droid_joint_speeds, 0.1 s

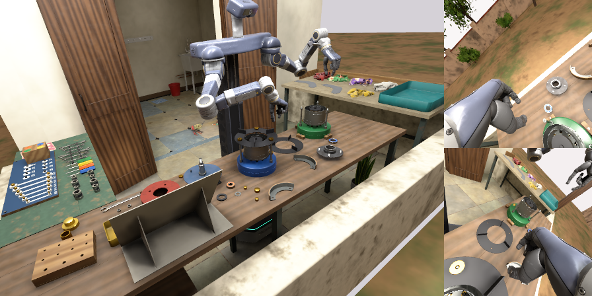R joints 37 67 -83 102 93 -73 -43, 371 -15 262, 0 0 -100, -23 97 0, 26, tips 15 18 125, 15 75 125, 7 43 74, -10 40 66, -22 39 59. L joints 91 70 -45 111 81 -101 3, 369 410 423, 0 0 -100, -100 9 0, 16, tips 15 -25 124, 15 -68 126, 6 -44 75, -10 -40 66, -22 -39 60. Torso joints 701. Base. Camera 1315 -918 782, -77 44 -47, 54 84 -9

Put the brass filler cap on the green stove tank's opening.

[0.61, 0.00, 0.03, -0.11, 0.08, -0.05, -0.18, 0.74, 0.000, 0.000, 0.000, 0.000, 0.000, 0.000, 0.000, 0.000, 0.000, 0.000, 0.000, 0.000, 0.000, 0.000, 0.000, 0.00, -0.01, -0.01, 0.01, -0.01, 0.00, 0.00, 0.84, 0.000, 0.000, 0.000, 0.000, 0.000, 0.000, 0.000, 0.000, 0.000, 0.000, 0.000, 0.000, 0.000, 0.000, 0.000, 0.003, 0.000, 0.000, 0.00]
